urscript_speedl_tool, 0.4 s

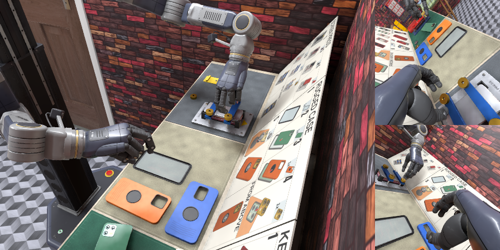R -131 493 467, 50 85 15, 81 -53 24, 37, tips 15 20 125, 24 73 125, 6 73 125, -10 40 66, -21 39 59. L 106 535 708, 7 100 -3, 51 -1 86, 40, tips 15 -19 124, 24 -74 125, 6 -74 125, -10 -41 64, -22 -39 58. Base. Camera 635, -2 66 75, 100 3 0

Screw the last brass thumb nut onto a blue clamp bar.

speedl(in_tool([0.002, 0.000, -0.001, 0.00, 0.00, 0.00]), a=5) # right
rq_move(156) # right
set_thumb([0.000, 0.000, 0.000]) # right
set_index([0.000, 0.000, 0.000]) # right
set_middle([0.000, 0.000, 0.000]) # right
set_ring([0.000, 0.000, 0.000]) # right
set_little([0.000, 0.000, 0.000]) # right
speedl(in_tool([0.146, 0.084, -0.066, -0.06, -0.77, -0.34]), a=5) # left
rq_move(148) # left
set_thumb([0.000, 0.000, 0.000]) # left
set_index([0.000, 0.000, 0.000]) # left
set_middle([0.000, 0.000, 0.000]) # left
set_ring([0.000, 0.000, 0.003]) # left
set_little([0.000, 0.000, 0.000]) # left
set_base([0.000, 0.000, 0.000])
